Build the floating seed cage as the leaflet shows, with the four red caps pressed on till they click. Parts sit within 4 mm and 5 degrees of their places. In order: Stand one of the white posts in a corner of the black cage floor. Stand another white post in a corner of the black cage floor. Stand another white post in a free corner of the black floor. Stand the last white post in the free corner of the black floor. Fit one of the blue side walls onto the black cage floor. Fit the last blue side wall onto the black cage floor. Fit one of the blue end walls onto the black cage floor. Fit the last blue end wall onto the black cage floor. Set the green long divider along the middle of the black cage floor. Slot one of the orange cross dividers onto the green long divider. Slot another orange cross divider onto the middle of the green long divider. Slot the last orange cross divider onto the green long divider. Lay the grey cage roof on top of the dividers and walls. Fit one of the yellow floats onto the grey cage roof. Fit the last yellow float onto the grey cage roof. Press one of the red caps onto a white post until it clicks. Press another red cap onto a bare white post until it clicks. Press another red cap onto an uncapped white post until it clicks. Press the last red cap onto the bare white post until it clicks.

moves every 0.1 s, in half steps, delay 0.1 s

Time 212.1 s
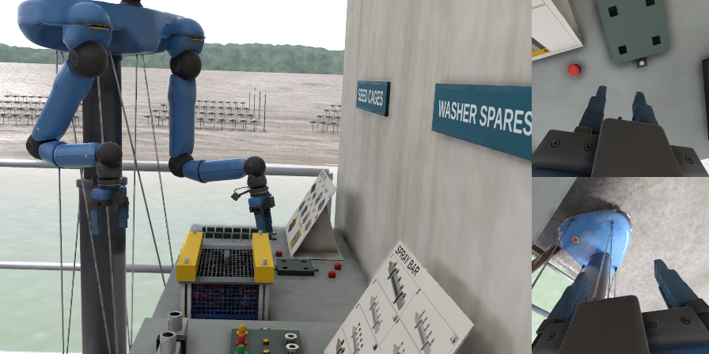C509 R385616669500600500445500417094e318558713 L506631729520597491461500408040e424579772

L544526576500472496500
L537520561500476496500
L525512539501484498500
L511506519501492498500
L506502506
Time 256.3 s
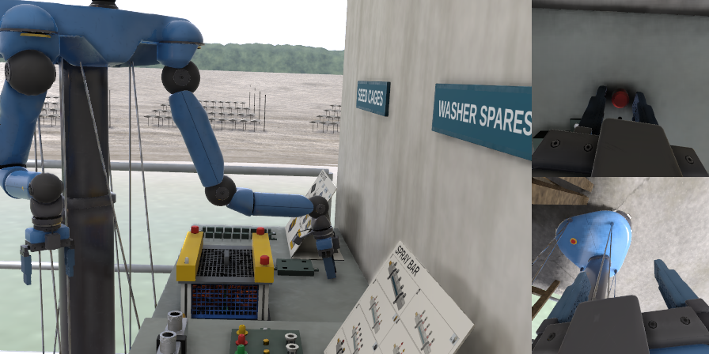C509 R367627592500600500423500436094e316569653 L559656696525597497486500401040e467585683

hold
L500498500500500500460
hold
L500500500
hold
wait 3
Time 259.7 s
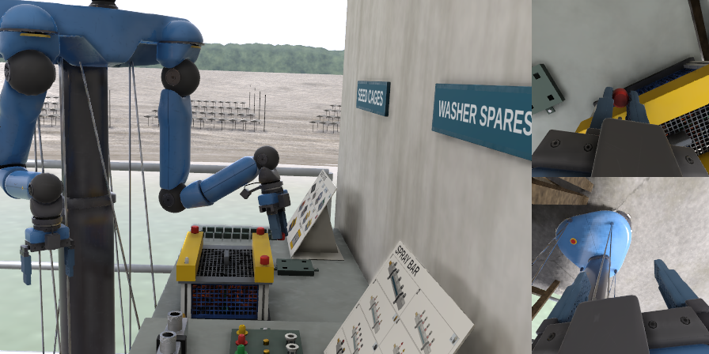C509 R367627592500600500423500436094e316569653 L512611649521597486444501417023e432590678

L415484425497526501500
L413490425499526502500
L414494426499526502500
L414496426499526502500
L413498425499526502500
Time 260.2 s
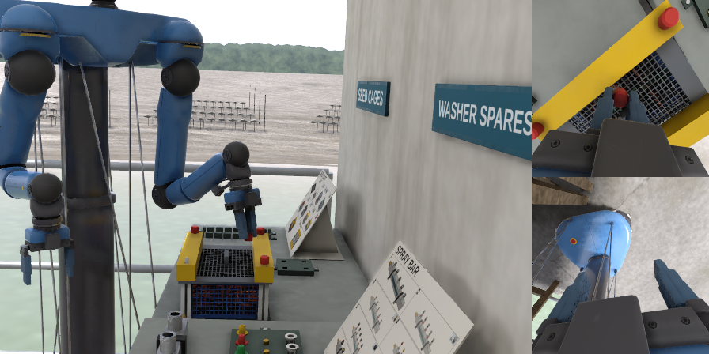C509 R367627592500600500423500436094e316569653 L489607629518597482426501433023e426589685

L413498425499526502500
L413500425499526502500
L415504425499524502500
L415506425499524502500
L423506434499520502500
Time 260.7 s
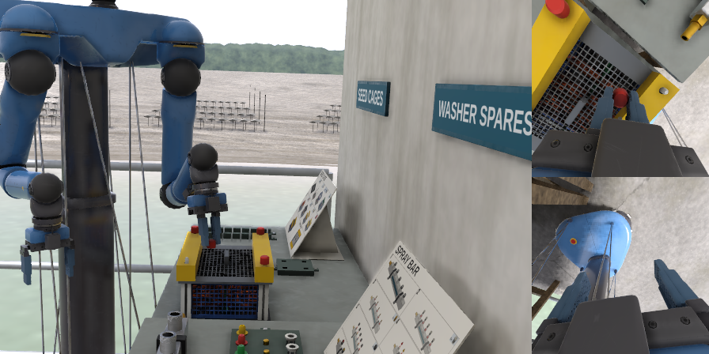C509 R367627592500600500423500436094e316569653 L465607609513597478412501452023e432589688

L437506446499516502500
L460504462499512502500
L479502482499506502500
L493502493
hold
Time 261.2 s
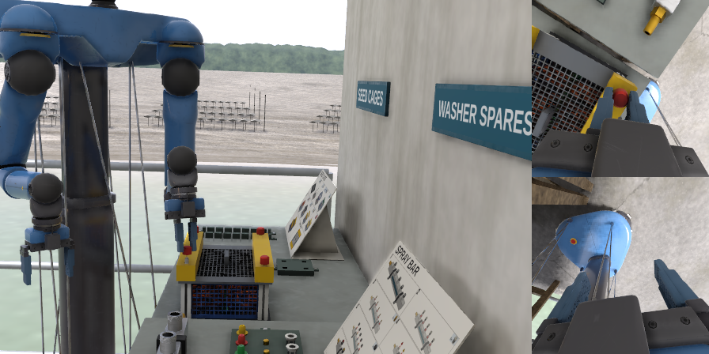C509 R367627591500600500423500436094e316569653 L453608599510597476407500462023e435590682

L500500500
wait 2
L500504500
L499510502
L499512502
L499510502
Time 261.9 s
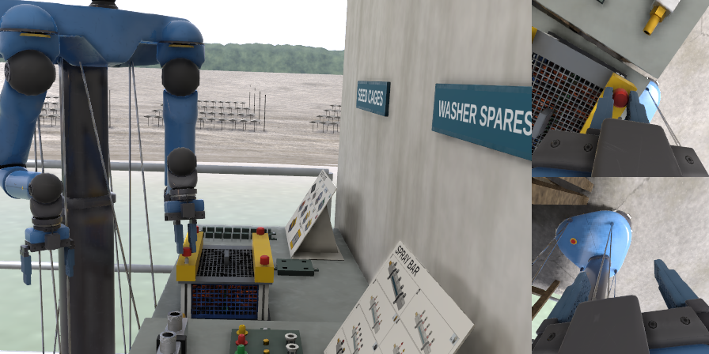C509 R367627592500600500423500436094e316569653 L452610599510597477407500462023e435590683

L500510500
L500510500
L500508500
hold
hold
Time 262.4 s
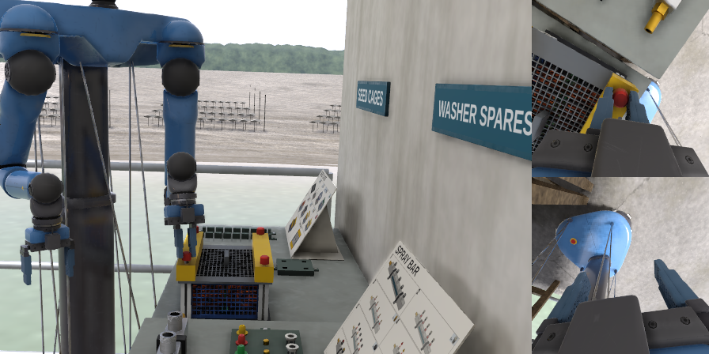C509 R367627592500600500423500436094e316569653 L452612599510597476407500462023e435590684

hold
L500506500
L500510500
L499512502
L499516502
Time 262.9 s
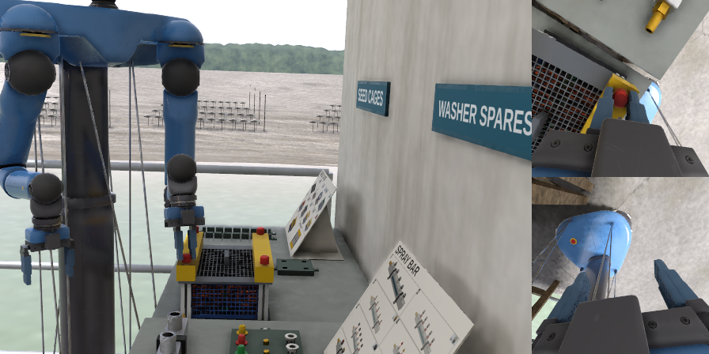C509 R367627592500600500423500436094e316569653 L452614599510597476407500462023e435590685

L501522503
L501524503
L501526503
L501522503
L501510503
